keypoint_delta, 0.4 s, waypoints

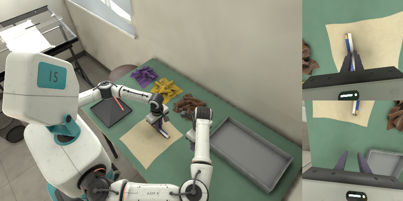R 157 893 455, 0 100 0, 73 0 68, 40. L -29 996 627, 0 100 0, -75 0 -66, 12. Base. Camera 1025, -6 76 65, 100 7 0

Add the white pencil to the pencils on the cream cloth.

R500500500 L500499500489500490511500510 B500500500
